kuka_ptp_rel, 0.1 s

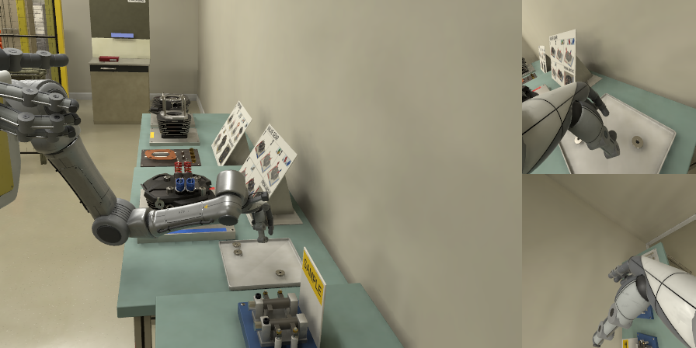R joints 75 70 -19 135 -119 91 -12, 529 -142 673, 67 74 -5, 66 -63 -40, 104, tips 9 -10 133, 25 112 135, 7 113 135, -11 113 131. L joints 8 22 15 98 -17 -89 87, 520 619 110, 33 5 -94, 12 -99 -1, 18, tips 16 -26 122, 17 -75 124, 7 -47 80, -11 -43 71. Torso joints 831. Base. Camera 989 -608 790, -36 87 -35, 92 40 5

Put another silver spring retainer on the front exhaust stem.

L: PTP_REL {A1 0.62, A2 -0.72, A3 -0.87, A4 -2.46, A5 -1.15, A6 1.66, A7 1.30}
L: GRIP(18.2)
